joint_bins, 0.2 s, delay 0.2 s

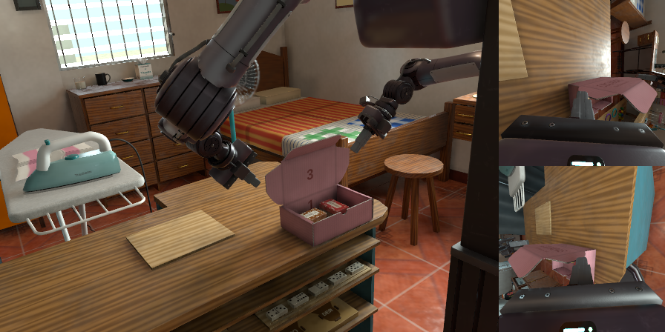R joints 0 34 -6 83 -73 -11 73, 420 -199 161, 16 67 -72, 13 -74 -66, 0. L joints 9 45 -31 87 -57 -1 84, 426 164 159, 14 -67 -73, -15 -74 66, 0. Torso joints 927. Base. Camera -380 659 553, 80 -48 -35, -54 -84 -9

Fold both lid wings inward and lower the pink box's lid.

129 130 124 129 131 130 130 0 129 127 127 128 128 127 129 0 128 128 128 128
